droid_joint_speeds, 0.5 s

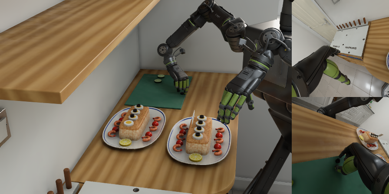R joints 62 113 -108 89 135 -74 -141, 93 -548 26, -2 0 -100, -9 100 1, 18, tips 15 24 125, 15 70 126, 7 44 74, -10 40 66, -22 39 59. L joints 97 52 -67 125 74 -99 68, 430 177 318, 0 0 -100, -100 0 0, 96, tips 15 12 123, 21 -106 124, 4 -106 125, -13 -107 122, -28 -104 102. Torso joints 435. Base. Camera 1171 916 858, -46 -78 -43, -85 52 -4

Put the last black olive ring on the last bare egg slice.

[0.00, -0.01, -0.02, -0.01, 0.01, 0.01, -0.01, 0.82, 0.000, 0.000, 0.000, 0.000, 0.000, 0.000, 0.000, 0.000, 0.000, 0.000, 0.000, 0.000, 0.000, 0.000, 0.000, 0.00, 0.00, 0.00, 0.00, 0.00, 0.00, 0.00, 0.00, 0.000, 0.000, 0.000, 0.000, 0.000, 0.000, 0.000, 0.000, 0.000, 0.000, 0.000, 0.000, 0.000, 0.000, 0.000, 0.000, 0.000, 0.000, 0.000]
